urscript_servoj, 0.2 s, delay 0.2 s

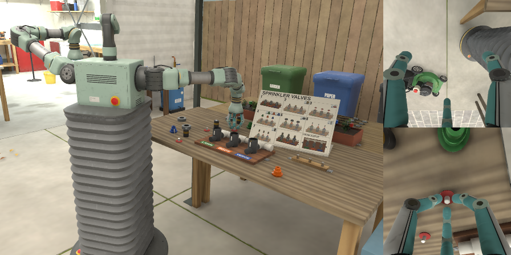R joints 93 62 -118 66 -101 80 -35, 495 -554 29, 0 0 -100, -97 -22 0, 24, tips 0 -20 146, 17 10 146, -17 10 146. L joints -9 116 26 121 -95 108 -86, 333 385 313, 0 0 -100, 0 -100 0, 142, tips 0 82 147, 71 -41 147, -71 -41 147. Torso joints 400. Base. Camera -1358 -730 644, 92 22 -32, 24 -97 2
servoj([1.6163, 1.0907, -2.0564, 1.1549, -1.7542, 1.3885, -0.6049]) # right
rq_move(212) # right
set_thumb([0.000, -0.020, 0.146]) # right
set_index([0.017, 0.010, 0.146]) # right
set_middle([-0.017, 0.010, 0.146]) # right
servoj([-0.1648, 2.0303, 0.4510, 2.1037, -1.6518, 1.8830, -1.5014]) # left
rq_move(0) # left
set_thumb([0.000, 0.082, 0.147]) # left
set_index([0.071, -0.041, 0.147]) # left
set_middle([-0.071, -0.041, 0.147]) # left
set_torso([0.400])
set_base([0.000, 0.000, 0.0000])

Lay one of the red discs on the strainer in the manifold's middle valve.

servoj([1.6020, 1.0899, -2.0527, 1.1504, -1.7493, 1.3737, -0.6022]) # right
rq_move(233) # right
set_thumb([0.000, -0.013, 0.147]) # right
set_index([0.011, 0.006, 0.147]) # right
set_middle([-0.012, 0.007, 0.146]) # right
servoj([-0.1638, 2.0298, 0.4505, 2.1042, -1.6521, 1.8837, -1.5015]) # left
set_base([0.000, 0.000, 0.0003])
